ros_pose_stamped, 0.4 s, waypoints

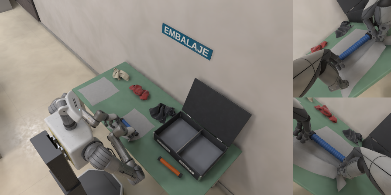R 452 -19 41, -3 0 -100, 100 2 -3, 0, tips 18 47 135, 25 54 136, 7 55 136, -11 51 132. L 437 160 35, 1 0 -100, -100 8 -1, 41, tips 14 -22 134, 25 -79 135, 6 -80 135, -11 -80 131. Base. Camera -128 -791 1603, 47 47 -75, 73 -69 2
right_pose: {position: {x: 0.4517, y: -0.0194, z: 0.0407}, orientation: {x: -0.699, y: -0.715, z: 0.011, w: 0.011}}
right_gripper: {position: 0.0000}
right_thumb: {thumb_x: 0.0179, thumb_y: 0.0469, thumb_z: 0.1346}
right_index: {index_x: 0.0246, index_y: 0.0543, index_z: 0.1358}
right_middle: {middle_x: 0.0074, middle_y: 0.0549, middle_z: 0.1355}
right_ring: {ring_x: -0.0111, ring_y: 0.0513, ring_z: 0.1317}
left_pose: {position: {x: 0.4367, y: 0.1603, z: 0.0350}, orientation: {x: -0.677, y: 0.736, z: -0.004, w: 0.003}}
left_gripper: {position: 0.0411}
left_thumb: {thumb_x: 0.0139, thumb_y: -0.0221, thumb_z: 0.1343}
left_index: {index_x: 0.0248, index_y: -0.0790, index_z: 0.1353}
left_middle: {middle_x: 0.0065, middle_y: -0.0799, middle_z: 0.1351}
left_ring: {ring_x: -0.0111, ring_y: -0.0805, ring_z: 0.1310}
base: {forward: 0.0000, left: 0.0000, turn_left: 0.000}

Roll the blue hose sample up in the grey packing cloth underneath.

right_pose: {position: {x: 0.4518, y: -0.0194, z: 0.0406}, orientation: {x: -0.699, y: -0.715, z: 0.011, w: 0.011}}
right_thumb: {thumb_x: 0.0210, thumb_y: 0.0758, thumb_z: 0.1207}
right_index: {index_x: 0.0208, index_y: 0.0371, index_z: 0.1280}
right_middle: {middle_x: 0.0062, middle_y: 0.0462, middle_z: 0.1308}
right_ring: {ring_x: -0.0111, ring_y: 0.0518, ring_z: 0.1317}
left_pose: {position: {x: 0.4329, y: 0.1602, z: 0.0241}, orientation: {x: -0.677, y: 0.736, z: -0.004, w: 0.003}}
left_gripper: {position: 0.0412}
left_thumb: {thumb_x: 0.0136, thumb_y: -0.0222, thumb_z: 0.1343}
left_index: {index_x: 0.0253, index_y: -0.0792, index_z: 0.1348}
left_middle: {middle_x: 0.0064, middle_y: -0.0800, middle_z: 0.1350}
left_ring: {ring_x: -0.0111, ring_y: -0.0806, ring_z: 0.1310}
base: {forward: -0.0001, left: 0.0000, turn_left: 0.000}
